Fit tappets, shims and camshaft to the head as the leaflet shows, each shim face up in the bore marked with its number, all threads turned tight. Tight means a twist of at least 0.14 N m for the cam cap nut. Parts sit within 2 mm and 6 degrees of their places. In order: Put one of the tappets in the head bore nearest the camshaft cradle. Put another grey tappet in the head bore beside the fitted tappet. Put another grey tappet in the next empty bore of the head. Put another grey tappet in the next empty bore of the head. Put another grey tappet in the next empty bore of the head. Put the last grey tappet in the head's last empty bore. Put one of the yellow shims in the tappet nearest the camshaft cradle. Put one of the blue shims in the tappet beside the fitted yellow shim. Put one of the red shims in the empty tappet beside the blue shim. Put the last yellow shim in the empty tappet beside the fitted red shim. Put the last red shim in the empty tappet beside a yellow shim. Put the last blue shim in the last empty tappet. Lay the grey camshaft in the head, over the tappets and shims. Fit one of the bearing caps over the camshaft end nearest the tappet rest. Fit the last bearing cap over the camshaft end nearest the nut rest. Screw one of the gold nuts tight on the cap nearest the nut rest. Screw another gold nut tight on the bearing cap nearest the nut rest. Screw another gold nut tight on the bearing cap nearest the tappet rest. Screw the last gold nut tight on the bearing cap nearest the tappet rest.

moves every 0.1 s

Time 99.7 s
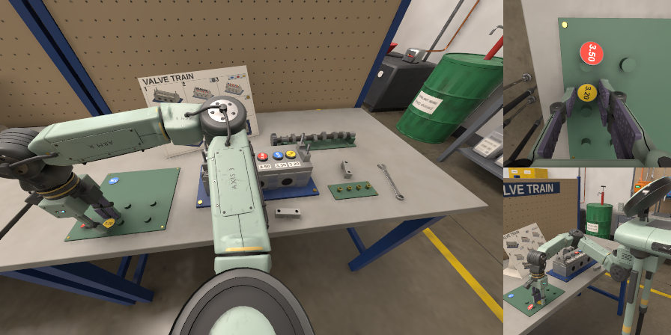C544 R400608307500600500487500599031e487547331 E493545

hold
hold
hold
R500494500500500500497
R501486500
R504476502
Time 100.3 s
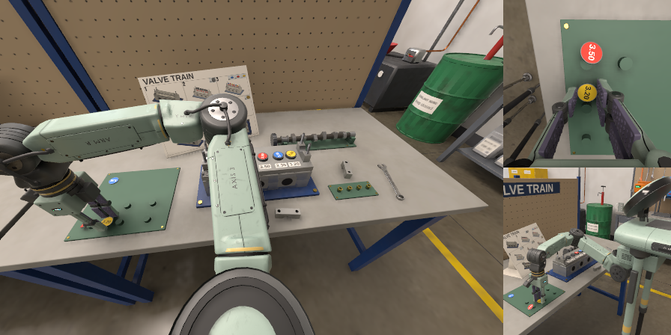C544 R400604307500600500487500599030e487546331 E493545

R510470505
R523469510
R535468515
R544469519
R546470519
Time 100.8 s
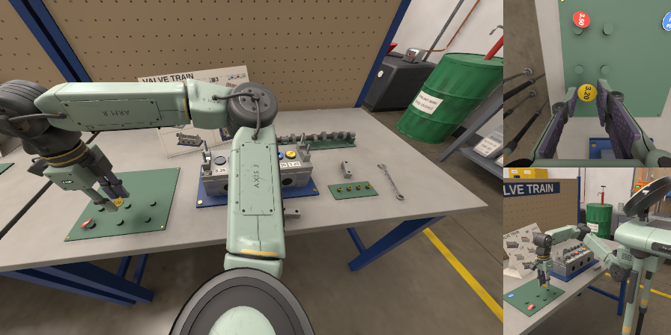C544 R415588313499600500487500599030e501540330 E493545

R548470520
R548470520
R547470520
R547471520e539501490
R548470521e537502489
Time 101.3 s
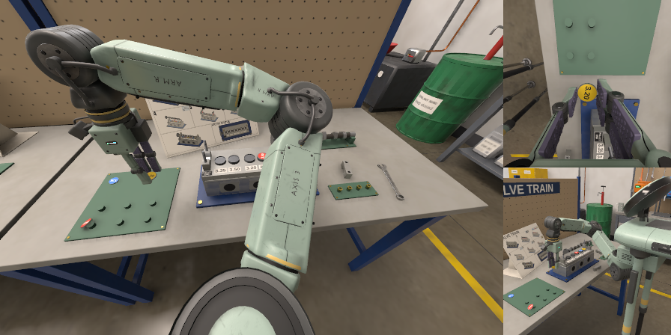C544 R440573324499600500487500599030e524538325 E493545

R548471521e535503488
R548474521
R551478522
R553485523e538496477
R553492523e539495473
